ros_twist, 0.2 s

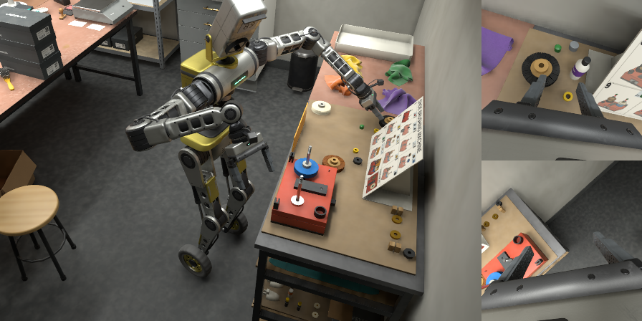R 441 -399 353, 55 -15 -82, -25 -97 0, 110. L 566 529 99, 70 22 -69, 30 -95 1, 56. Base. Camera 876 -1186 1232, -39 63 -67, 83 56 3

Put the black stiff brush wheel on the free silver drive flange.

right_twist: {linear: {x: 0.000, y: 0.000, z: 0.000}, angular: {x: 0.00, y: 0.00, z: 0.00}}
right_gripper: {position: 0.110}
left_twist: {linear: {x: 0.078, y: 0.180, z: -0.034}, angular: {x: 0.00, y: -0.04, z: 0.19}}
left_gripper: {position: 0.056}
cmd_vel: {linear: {x: 0.000, y: 0.000}, angular: {z: 0.00}}
